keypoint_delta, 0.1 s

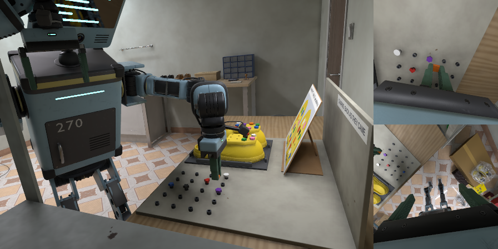R -316 33 608, 0 100 0, -78 0 -62, 110. L 54 347 653, 0 100 -1, -38 -1 -92, 15. Base. Camera 440, -3 28 96, 100 10 0

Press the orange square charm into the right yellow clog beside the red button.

R500500500 L522483546505500514493500487 B500500500
